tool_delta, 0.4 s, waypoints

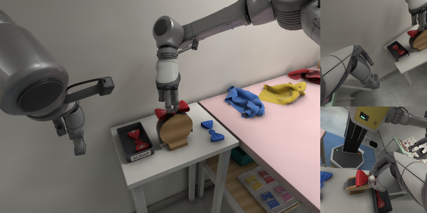R 15 353 523, 1 100 0, -14 0 -99, 19, tips 15 31 134, 26 63 134, 7 69 136, -11 46 62. L -191 284 307, 0 100 0, 42 0 -91, 19, tips 16 -26 122, 17 -75 123, 7 -47 80, -11 -43 71. Base. Camera 520, -4 56 83, 100 7 0

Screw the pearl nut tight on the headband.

R499499494500500487506t500499501i500509501m500501500r500497508 L499500500500500501499t500500500i500500500m500500500r500500500 B500500500
